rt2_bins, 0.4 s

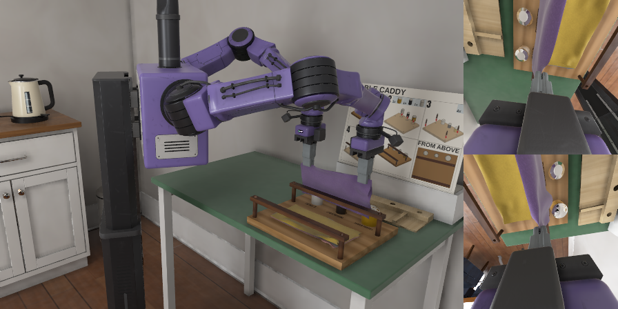R 561 -227 180, 1 0 -100, 89 46 1, 2. L 472 -53 180, 0 0 -100, -89 -46 0, 2. Base. Camera -61 -1146 567, 24 93 -29, 97 -25 1

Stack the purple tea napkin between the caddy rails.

0 110 119 107 128 128 128 247 110 119 108 128 128 128 247 128 128 128
